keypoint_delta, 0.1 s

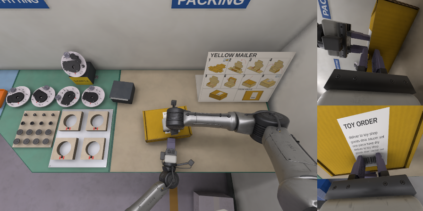R 66 745 171, 0 100 2, 99 0 13, 30. L 63 762 106, 9 0 100, 1 100 0, 14. Base. Head -11 69. Camera 836, 0 93 36, 100 0 0

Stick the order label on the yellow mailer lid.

R501496498497501495505500497 L499500496501500499501500499 B500500500 E499500
